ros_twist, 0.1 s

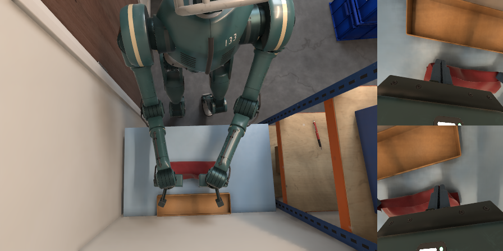R 539 -191 58, 16 -2 -99, -12 -99 0, 2. L 563 -18 62, 19 -3 -98, -13 -99 0, 2. Base. Camera 452 -107 1032, -16 3 -99, 12 99 1

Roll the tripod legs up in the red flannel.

right_twist: {linear: {x: 0.000, y: 0.000, z: 0.000}, angular: {x: 0.00, y: 0.00, z: 0.00}}
right_gripper: {position: 0.005}
left_twist: {linear: {x: -0.001, y: 0.001, z: 0.006}, angular: {x: 0.00, y: 0.00, z: 0.00}}
left_gripper: {position: 0.005}
cmd_vel: {linear: {x: 0.000, y: 0.000}, angular: {z: 0.00}}
